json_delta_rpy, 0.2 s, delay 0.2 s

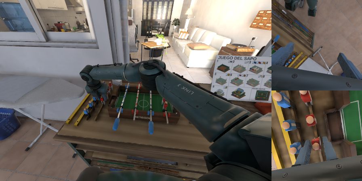R 613 -9 66, 22 -12 -97, -47 -88 0, 30. L 266 232 394, 0 0 -100, 0 100 0, 110. Base. Head -22 38. Camera 109 -32 483, 73 -30 -61, -37 -93 0

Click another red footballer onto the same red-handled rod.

{"right": {"position": {"x": 0.4, "y": 0.7, "z": 0.6}, "grip": 0.00}}
